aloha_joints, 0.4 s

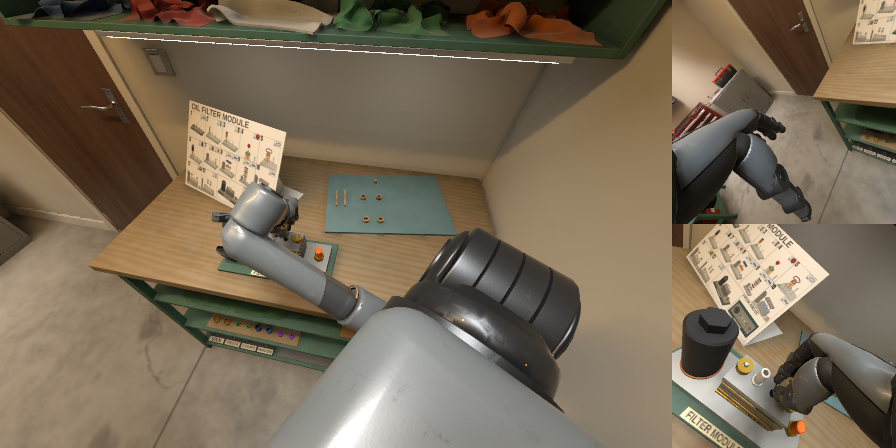R joints 5 11 -16 122 -27 -107 61, 485 -280 136, 4 -2 -100, 59 -81 4, 4, tips 17 34 123, 24 52 125, 6 57 124, -14 43 57. L joints 20 47 -7 128 39 -97 36, 542 273 254, 0 0 -100, -100 0 0, 96, tips 17 13 122, 29 -106 123, 6 -107 125, -18 -107 121. Torso joints 731. Base. Head -48 48. Camera 103 -58 624, 45 -50 -74, -74 -67 0
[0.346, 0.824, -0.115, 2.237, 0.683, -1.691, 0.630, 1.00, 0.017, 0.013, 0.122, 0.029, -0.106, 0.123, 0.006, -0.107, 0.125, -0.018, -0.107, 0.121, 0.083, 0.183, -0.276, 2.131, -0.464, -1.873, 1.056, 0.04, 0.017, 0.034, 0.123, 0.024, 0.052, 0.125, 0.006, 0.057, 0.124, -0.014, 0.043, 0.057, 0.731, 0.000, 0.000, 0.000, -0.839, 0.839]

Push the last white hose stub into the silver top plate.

[0.345, 0.824, -0.115, 2.237, 0.683, -1.691, 0.630, 1.00, 0.017, 0.013, 0.122, 0.029, -0.106, 0.123, 0.006, -0.107, 0.125, -0.018, -0.107, 0.121, 0.070, 0.217, -0.288, 2.132, -0.433, -1.860, 1.095, 0.00, 0.017, 0.041, 0.121, 0.024, 0.051, 0.124, 0.006, 0.051, 0.121, -0.013, 0.042, 0.057, 0.731, 0.000, 0.000, 0.000, -0.838, 0.839]
